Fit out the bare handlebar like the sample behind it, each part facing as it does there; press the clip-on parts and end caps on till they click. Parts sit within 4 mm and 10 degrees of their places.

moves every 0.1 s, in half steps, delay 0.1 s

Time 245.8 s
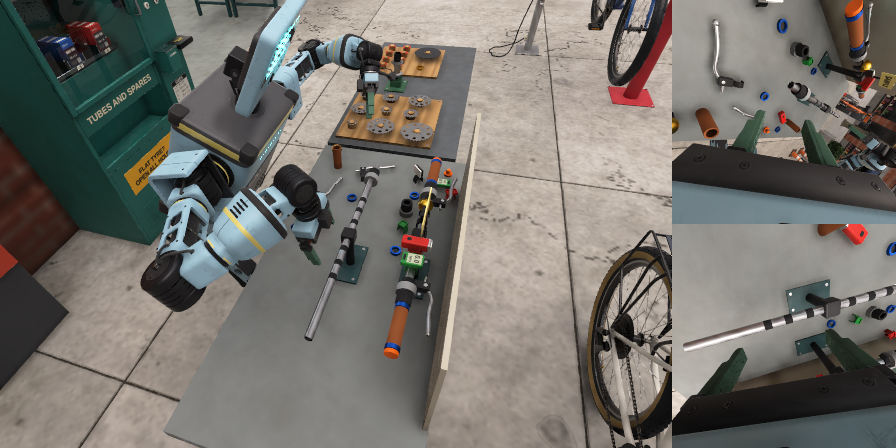C546 R482686410518597514528482594110e410658365 L519687556496573432507432427052e467666645

L488506500505500508500e498486499
L487506499505500508500
L488506497505500508500
L489506495505500508500
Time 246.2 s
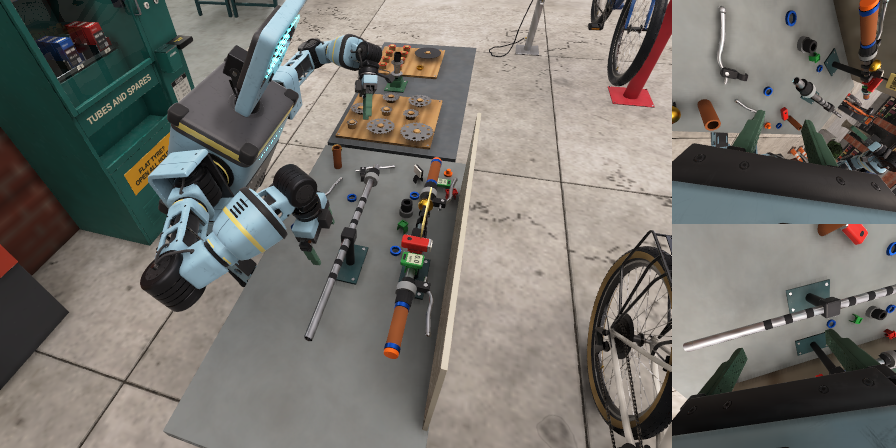C546 R482686410518597514528482594110e410657365 L516688556492575434512435425052e467665645

L488506493507500507500e526554488
L486506492507502507500e521530492
L484508492509502508500e527532491
L482510491512502510500
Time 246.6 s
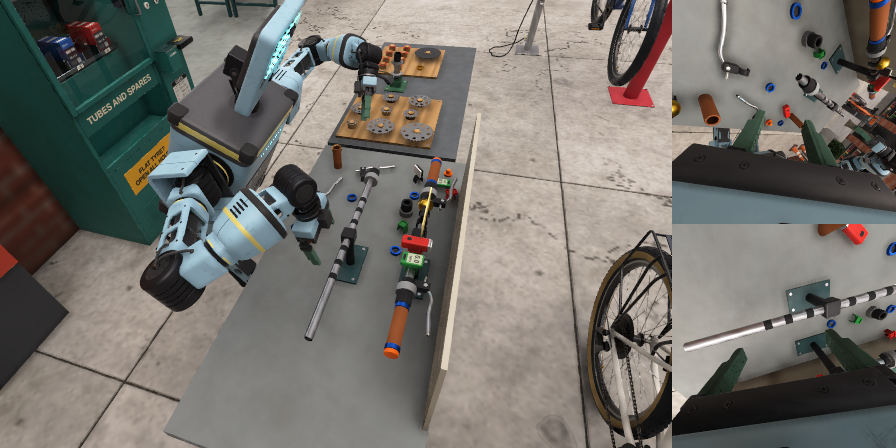C546 R482686410518597514528482594110e410657365 L515688555489576436513437423052e468662644

L478514491517502511500
L475514487519502512500
L474512486523502512500
L475510484524502510500
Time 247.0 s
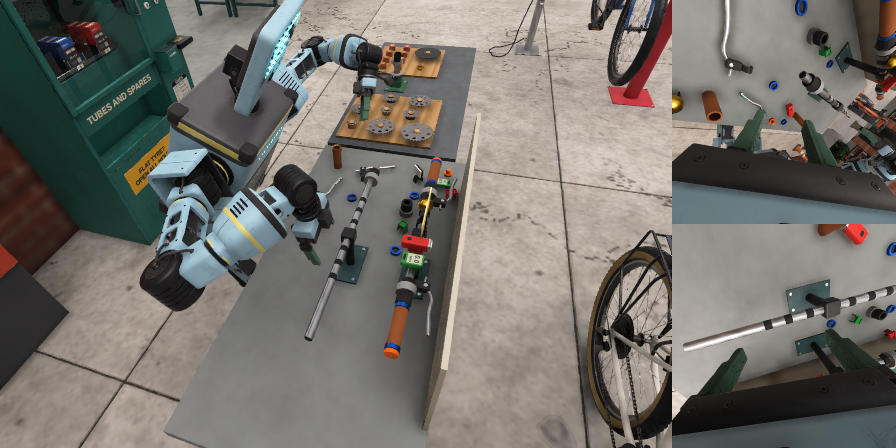C546 R482686410518597514528482594110e410657365 L513688554487579440513442420052e471662643

L475508484525502509500
L479506485526502507500
L483504489524500503500
L492500495519500500500
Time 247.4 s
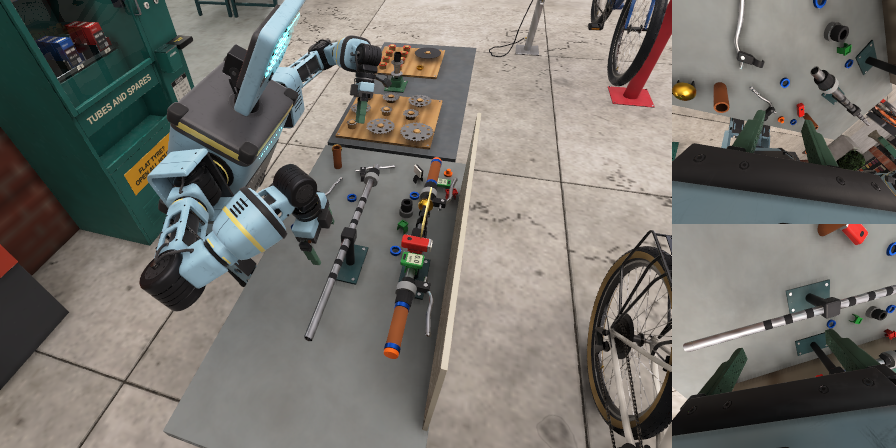C546 R482686410518597514528482594110e410657365 L509690551482587454514456412052e478665640

Re500500500 L494494499515502498500e533518478
L496496500517500496500
L496500502518498497500e520490487
Re501506498 L498494503517498496500
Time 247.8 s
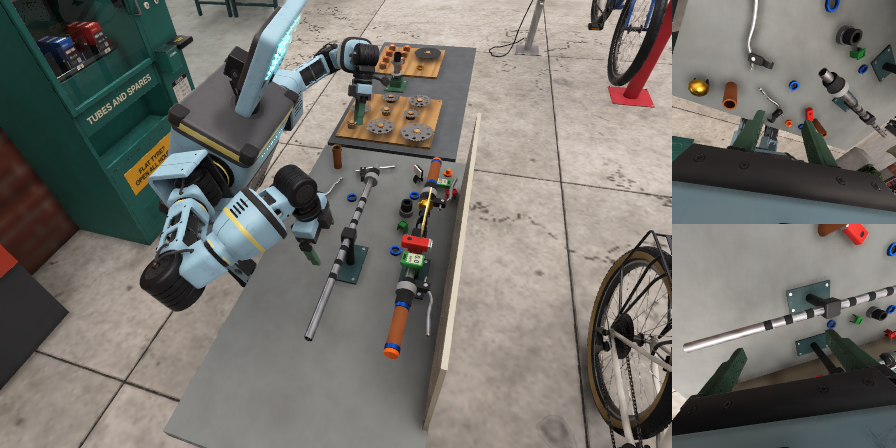C546 R482686411518597514528482594110e410657365 L508689551485592465513467407052e485667635

Re502508501 L500494504517498496500e512474489
L500496507517498496500
Re499498502 L502492508516498493500e508472491
L500494507516496493500e504472493
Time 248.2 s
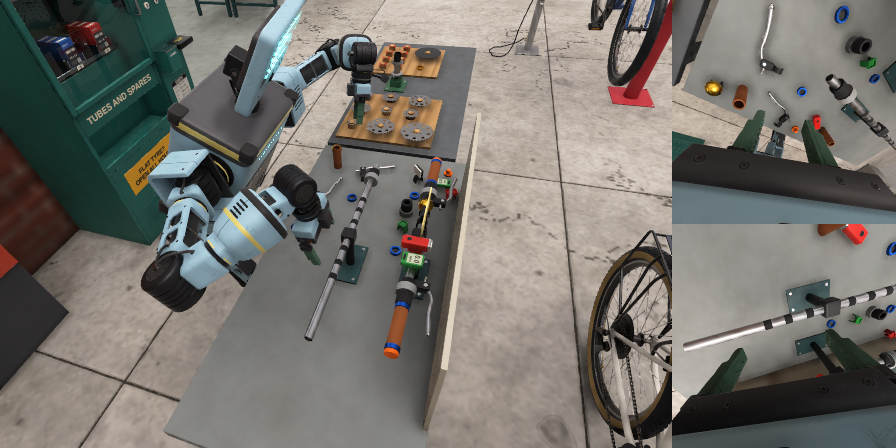C546 R482686410518597514528482594110e410658365 L508688552488596476514478403052e488662633

L500492507515496495500
L501492510515496495500e504478493
L503492511513496494500e500476496
L501492510510496495500e499474494
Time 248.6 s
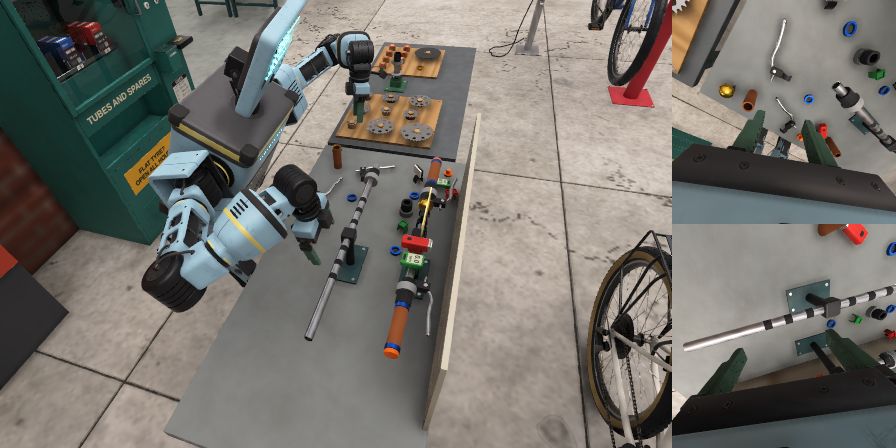C546 R482686410518597514528482594110e410658365 L509686554493599487516488402052e489657631

L502494508510496495500e499480497
L502494508510496495500
L502494508509496496500
L502492508508496495500e498482496
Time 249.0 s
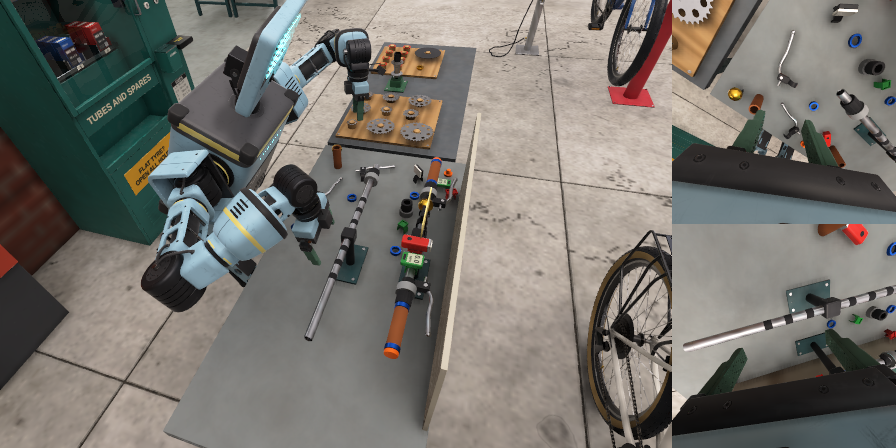C546 R482686410518597514528482594110e410658365 L509685556497600495519495402052e489653630

L503496507507496497500e497482498
L501496506506498499500
L501498503504498498500
L501498503
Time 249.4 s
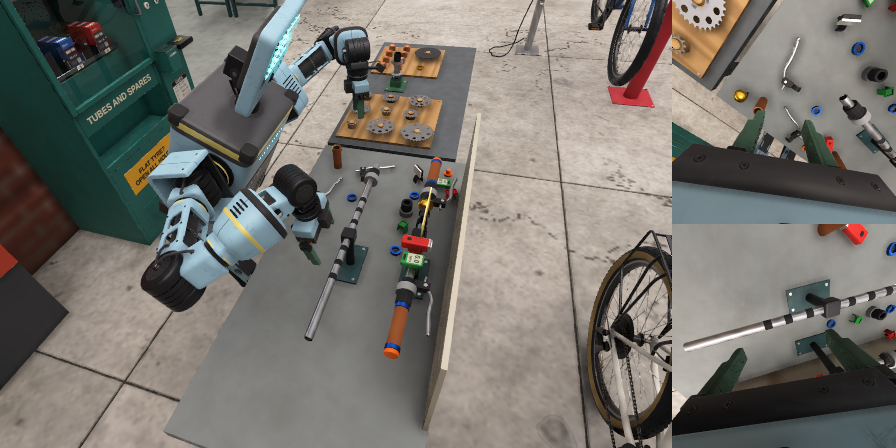C546 R482686410518597514528482594110e410658365 L509684558499600499521499402052e489650629

hold
hold
hold
L516512486500494500500
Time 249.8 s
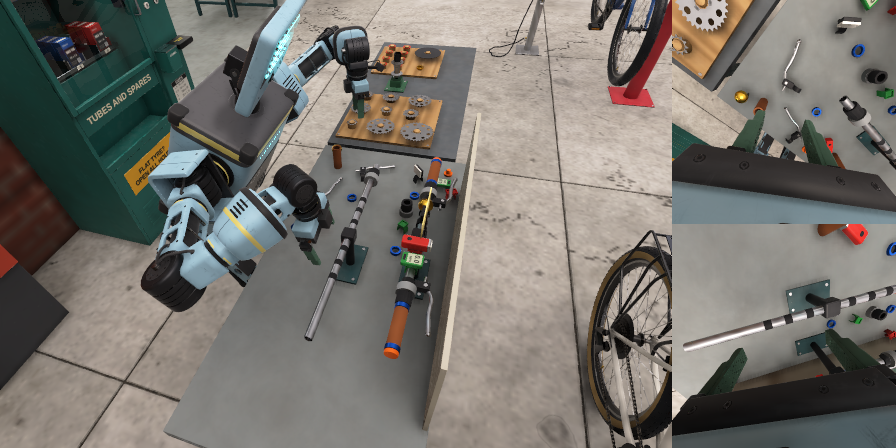C546 R482686410518597514528482594110e410658365 L509683558500600500522500402052e489649629

L534528472497484501500
L552546459496468500500
L561556451493452500507
L563564448490444501500e536512466
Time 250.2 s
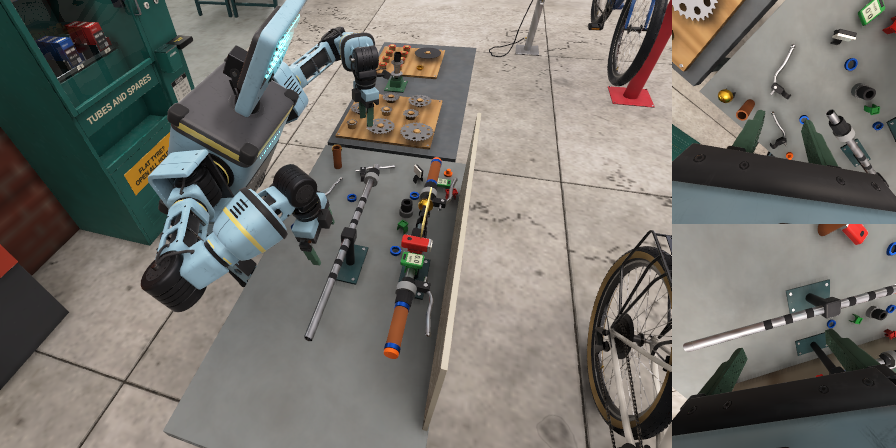C546 R482686410518597514528482594110e410658365 L518691551500600497538498408053e493649626

L563568448488440500500e536520466
L563570448489438503500e536524466
L563570448489440503500
L563570448489442503500
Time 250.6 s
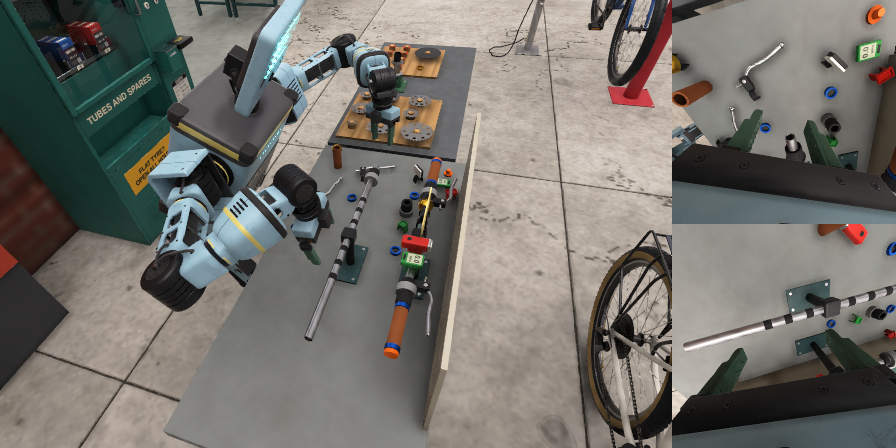C546 R482686411518597513528482594110e410658365 L531705540501600490574493433059e501653618

L563568448488442504500
L563568448487442506500e531514454
L563570448487440506500e531512451
L561572448487438509500
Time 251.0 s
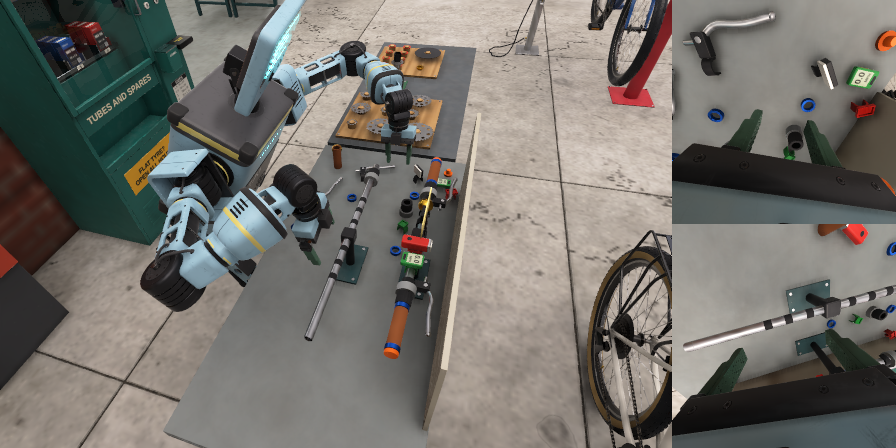C546 R482686410518597513528482594110e410658365 L544720529503599483595492471059e508656608

L557570451486440510500e528518444
L547564459487446509500e520518456
L534560472490458505500e516526467
L518550483492474505500e509522478
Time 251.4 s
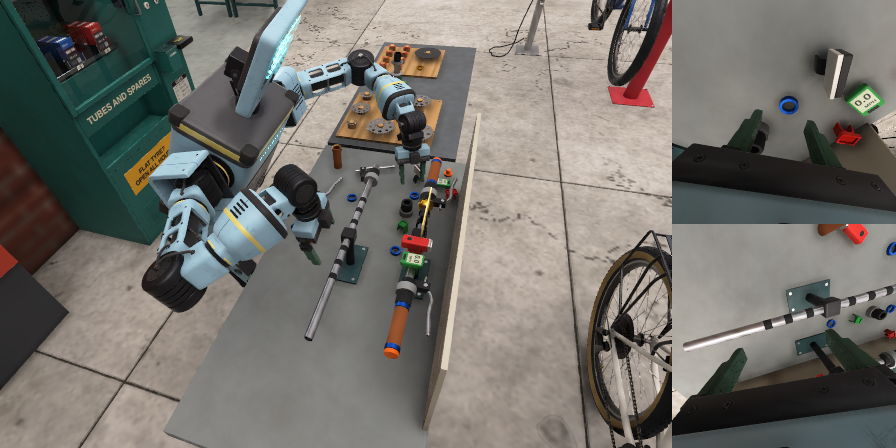C546 R482686410518597514528482594110e410658365 L555735519504597476599499513059e514660597

L509530489496488502500e503510488
L502518497e501506494
Le502510501
L501496498
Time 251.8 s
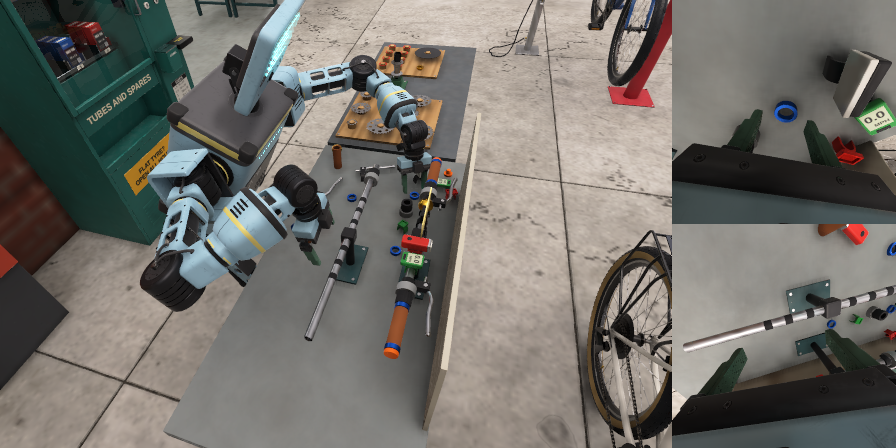C546 R482686410518597514528482594110e410657365 L557741518505597475598501521059e515664593

hold
hold
hold
L502518497
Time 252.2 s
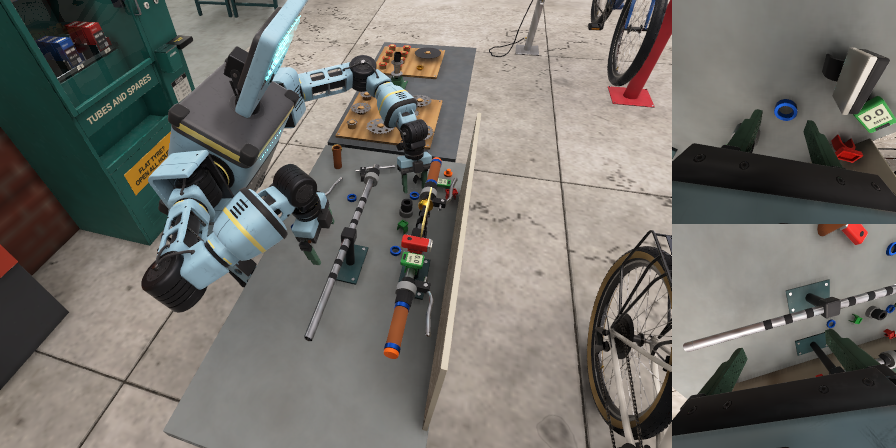C546 R482686410518597514528482594110e410658365 L557741518505597475598501521059e515664594

L505534492500498500500
L503532492
L502520497
L500510500
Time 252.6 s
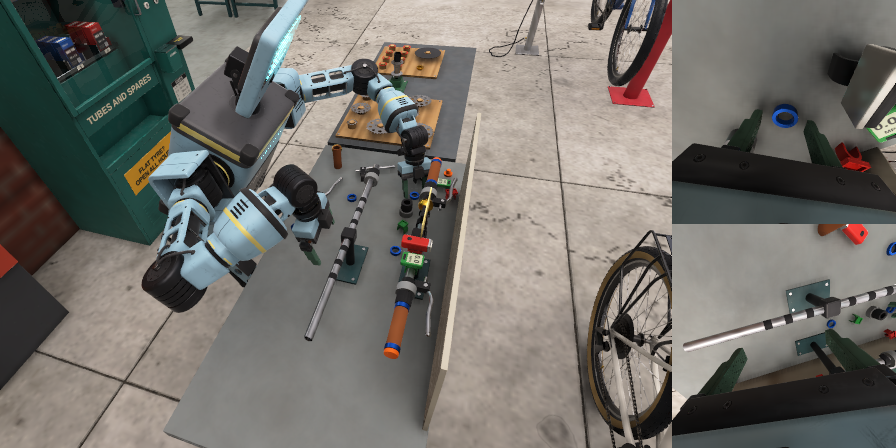C546 R482686410518597514528482594110e410658365 L558746516505597475598501522059e516666591

L500504500
hold
L500500500500500500460
L500500500500500500460
L500500500500500500460
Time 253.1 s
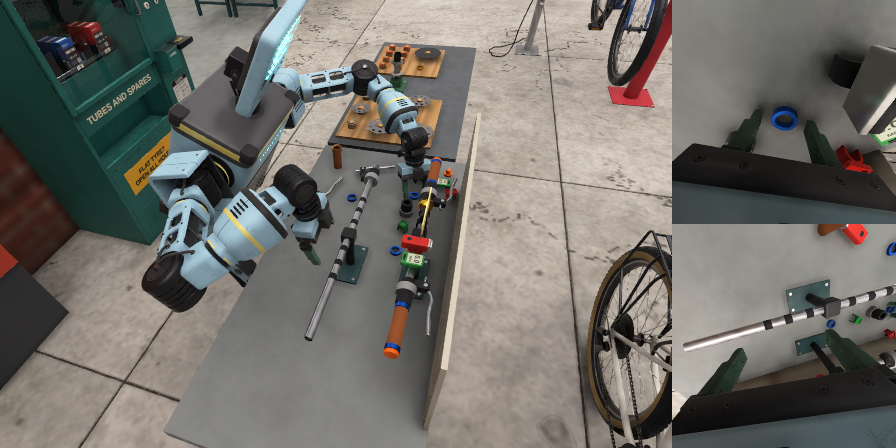C546 R482686410518597514528482594110e410658365 L558747516505597475598501522054e516667591

L500500500500500500461
hold
hold
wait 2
L499484502
